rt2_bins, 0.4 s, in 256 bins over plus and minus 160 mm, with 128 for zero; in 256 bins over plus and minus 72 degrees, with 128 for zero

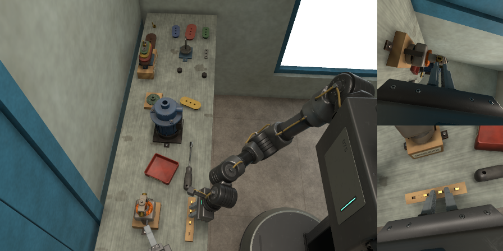R 538 -23 43, 50 -1 -86, -2 -100 -1, 22. L 686 80 138, 48 -88 0, 0 0 100, 8. Base. Camera 516 379 1265, 4 -54 -84, -100 -5 -1

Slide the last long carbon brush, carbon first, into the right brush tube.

0 128 128 130 128 128 128 255 128 128 128 128 128 128 254 128 128 128
